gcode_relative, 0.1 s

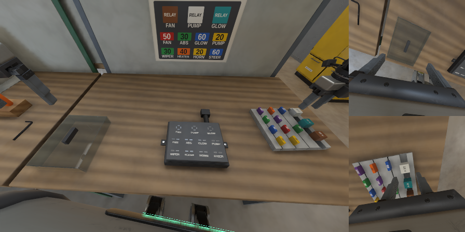R 530 -471 90, 0 1 -100, 24 -97 -1, 48. L 270 411 224, 0 0 -100, 26 -97 0, 110. Base. Head 9 50. Camera 117 12 417, 64 10 -76, 16 -99 0

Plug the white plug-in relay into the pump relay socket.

T1 G91 G1 X1.3 Y0.3 Z-0.1 A-0.2 B0.1 C-0.6 S48.1
